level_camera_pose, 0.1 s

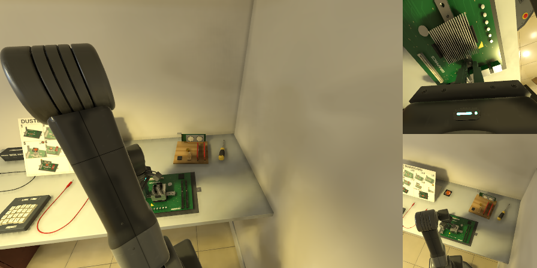R -246 609 416, 0 100 0, -19 0 -98, 13. Base. Camera 651, 0 57 82, 100 0 0
R439652354500600500481500402013 B500500500

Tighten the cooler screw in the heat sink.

R438652353500600500532500405013
